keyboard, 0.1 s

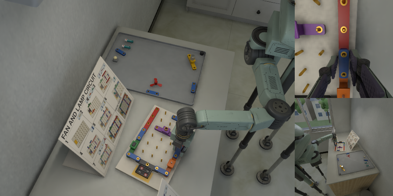R 172 1182 569, 0 100 0, 88 0 -47, 24. Base. Camera 1227, 2 82 58, 100 -3 0

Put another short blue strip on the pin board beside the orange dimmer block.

> r5 z10
